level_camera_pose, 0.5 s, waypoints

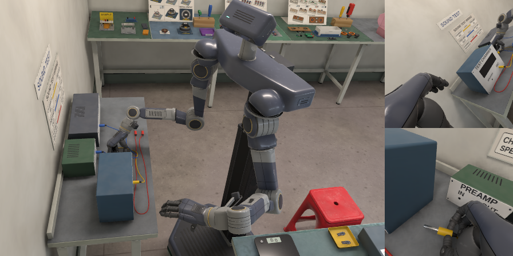R -257 1168 1187, 18 91 -38, -90 0 -43, 2, tips 18 34 106, 19 58 108, 6 45 64, -10 43 57, -22 42 51. L 41 943 697, -39 90 19, 81 44 -39, 96, tips 15 12 123, 21 -106 124, 4 -106 125, -13 -107 122, -28 -104 102. Base. Camera 1198, 6 62 78, 100 -9 0
R436792547518591462410500457002t500500500i500500500m500500500r500500500l500500500 L510736424461590519581544461096t500500500i500500500m500500500r500500500l500500500 B500500500

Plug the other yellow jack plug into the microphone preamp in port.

R436790546515588454402507482000t500509496i501490495m500500499r500500499
